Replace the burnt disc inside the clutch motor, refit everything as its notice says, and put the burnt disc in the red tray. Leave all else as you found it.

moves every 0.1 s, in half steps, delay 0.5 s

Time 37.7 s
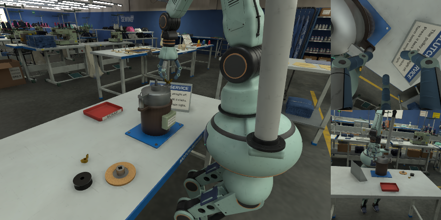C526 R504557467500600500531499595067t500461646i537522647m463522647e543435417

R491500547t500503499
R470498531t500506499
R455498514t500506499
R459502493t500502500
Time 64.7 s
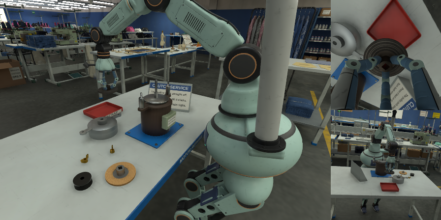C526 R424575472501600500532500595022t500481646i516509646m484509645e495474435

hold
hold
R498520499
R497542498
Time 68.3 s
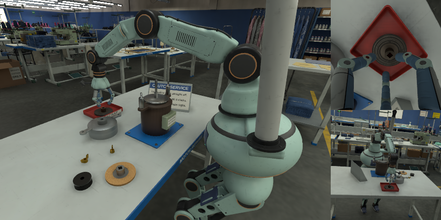C526 R415598474499600500532500595048t500468647i527516646m472516646e485497439

R543458408
R544462407
R544468407
R545470405
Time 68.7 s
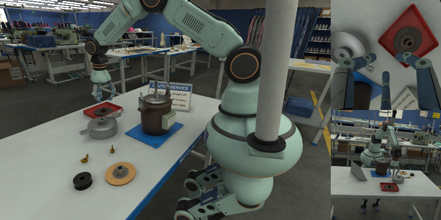C526 R424583456499600501532500595048t500468647i528516646m472516646e492476429

R543474404
R545480405
R546484403
R545488401
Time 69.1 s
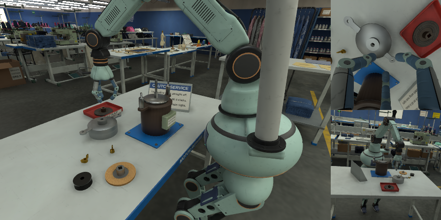C526 R433574435499600501532499595048t500468647i528516646m472516646e500461419

R545494401497500498500
R546502403
R546510403
R545522405
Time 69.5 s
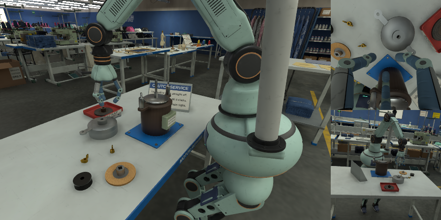C526 R443569414499600501532499595048t500468647i528516646m472516646e509451410

R544532407
R539546413
R537560421
R530578436
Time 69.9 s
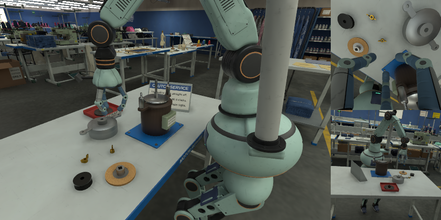C526 R453568393499600500532500595048t500468647i528516646m472516646e515446402

R523588450
R514586471
R508572488
R503540495
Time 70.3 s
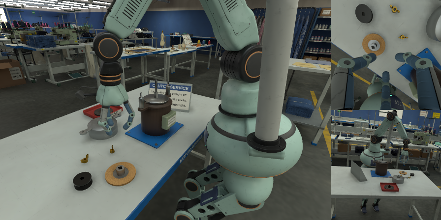C526 R462576373499600501532500595048t500468647i528516646m472516646e514446394

R501512498
R500500500
hold
R500504500
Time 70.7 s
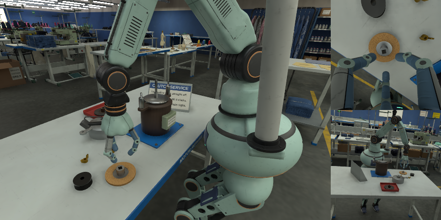C526 R466595364500600500532500595048t500468647i528516646m472516646e505455385

R497524498
R493544496t500506500i495497500m505497500
R493552496t500512500i490494500m510494500
R497546498t500512500i490494500m510494500
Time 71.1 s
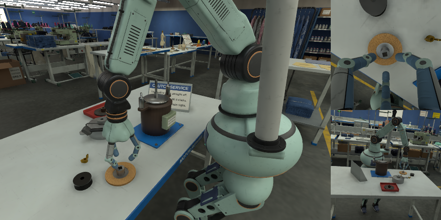C526 R466598363500600500531500595048t500468647i528516646m472516646e502459384

R500528500500500500500t500512500i490494500m510494500
Rt500503500i495498500m504498500
Rt500502499i498499499m501499499
Rt500509495i489493494m511493494
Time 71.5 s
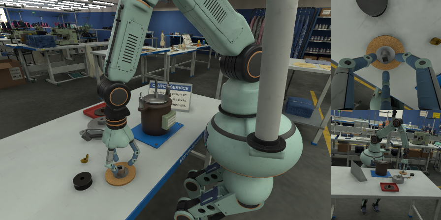C526 R465605363500600500531500595042t500471647i525514646m474515646e498462383

R500502500t500517491i479488487m521488487
Rt500522488i474485482m527485482
Rm526485483
Rt500520489i475485483
